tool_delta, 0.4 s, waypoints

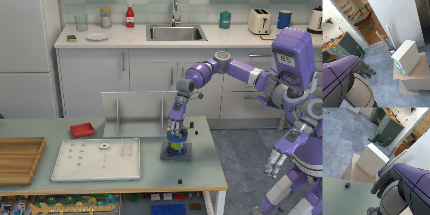R 95 961 1579, 0 100 1, -45 1 -89, 27, tips 15 26 124, 24 68 125, 6 68 125, -10 40 66. L 413 772 1052, 0 100 0, 83 0 56, 96, tips 15 12 123, 21 -106 124, 4 -106 125, -13 -107 122. Base. Camera 1169, 1 47 88, 100 -2 0

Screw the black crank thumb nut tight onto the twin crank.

R551579529501500551499t500499500i500500500r500500500 L500500500 B500500500
